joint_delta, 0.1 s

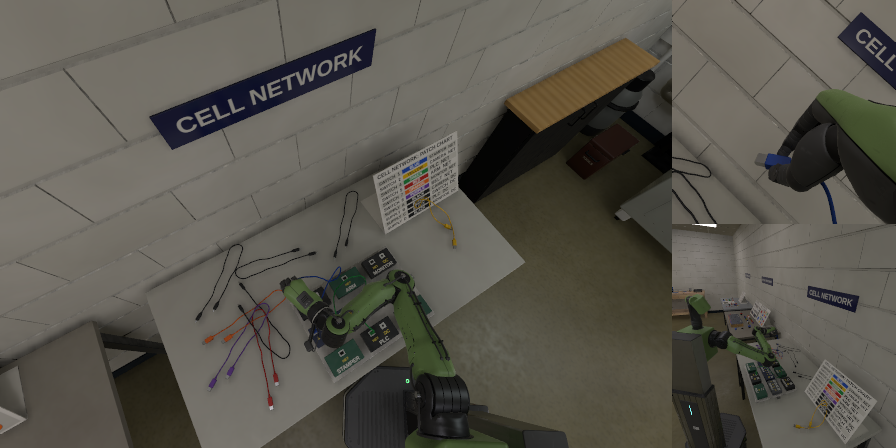R joints 12 62 135 -97 54, 481 -447 1142, 38 -51 -77, 63 -47 62, 3, tips 17 35 125, 16 59 125, 7 45 63, -10 43 55. Torso joints 711. Base. Camera 344 -212 2116, 0 -42 -91, -100 -4 2

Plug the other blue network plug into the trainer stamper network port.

R501499499501498497t500514496i502487496m500500500r500500500 B500500448
